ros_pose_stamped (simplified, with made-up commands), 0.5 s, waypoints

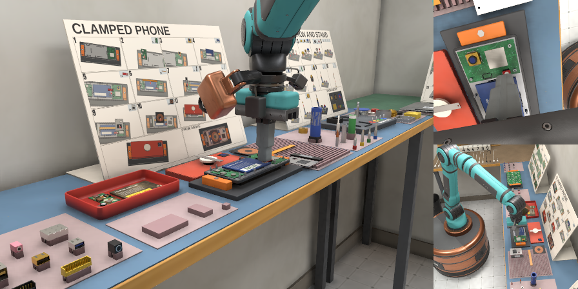R 458 -600 43, 1 -1 -100, -98 20 -1, 0. Camera 179 99 248, 47 -85 -24, -88 -48 -1
pose: {position: {x: 0.4585, y: -0.6003, z: 0.0435}, orientation: {x: 0.631, y: -0.776, z: 0.005, w: 0.000}}
gripper: {position: 0.0000}

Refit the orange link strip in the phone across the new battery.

pose: {position: {x: 0.4677, y: -0.6663, z: 0.0647}, orientation: {x: 0.630, y: -0.776, z: -0.001, w: -0.001}}
gripper: {position: 0.0150}
